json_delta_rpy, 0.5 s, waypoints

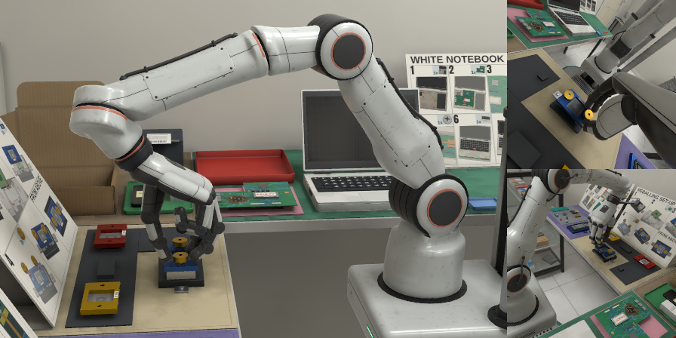R 528 89 64, 1 1 -100, -97 -25 -1, 28, tips 21 42 176, 34 91 178, 9 91 178, -14 59 87, -30 55 79. Base. Camera 549 1448 648, -10 -95 -31, -99 11 1

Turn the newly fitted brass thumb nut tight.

{"arm": {"position": {"x": -0.4, "y": 0.7, "z": -0.4}, "rotation": {"roll": -1.0, "pitch": 0.7, "yaw": 62.2}, "grip": 0.21, "thumb": {"thumb_x": 0.1, "thumb_y": -0.3, "thumb_z": 0.0}, "index": {"index_x": 0.0, "index_y": 0.3, "index_z": 0.1}, "middle": {"middle_x": 0.0, "middle_y": 0.2, "middle_z": 0.1}, "ring": {"ring_x": -0.9, "ring_y": -0.4, "ring_z": 5.2}, "little": {"little_x": 1.1, "little_y": 0.5, "little_z": 4.1}}, "base": {"forward": 0.1, "left": 0.0, "turn_left": 0.0}}
